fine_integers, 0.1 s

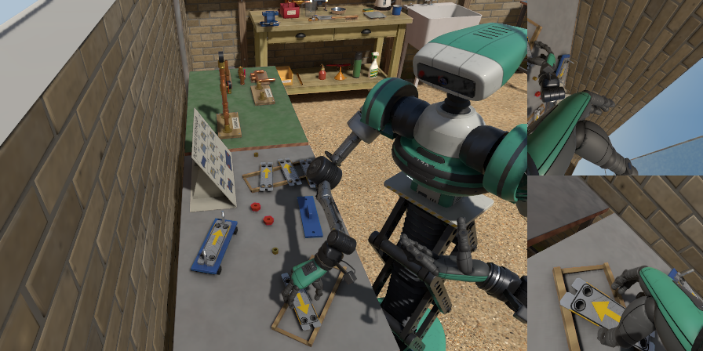R 500 -46 49, 1 0 -100, 93 -38 1, 66, tips 15 6 124, 23 87 126, 6 87 125, -10 40 66, -21 39 59. L 394 210 448, 8 -64 77, -62 57 54, 96, tips 15 12 123, 21 -106 124, 4 -106 125, -13 -107 122, -28 -104 102. Base. Camera 1022 481 1028, -48 -66 -58, -80 60 -2
49968,-4571,4947,25971,17486,137,6582,1490,635,12422,2347,8713,12557,619,8722,12536,-999,4021,6577,-2111,3941,5947,39401,20951,44848,6945,-1544,6703,9600,1505,1198,12309,2111,-10566,12424,399,-10619,12530,-1256,-10690,12154,-2812,-10439,10221,0,0,0

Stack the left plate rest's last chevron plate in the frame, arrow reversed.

49958,-4584,4870,25948,17449,156,6594,1493,623,12421,2343,8741,12555,614,8753,12537,-1004,4012,6577,-2161,3943,5958,39413,20958,44816,6944,-1538,6703,9600,1503,1195,12310,2112,-10563,12425,399,-10616,12531,-1258,-10692,12153,-2813,-10437,10222,-9,-9,-1
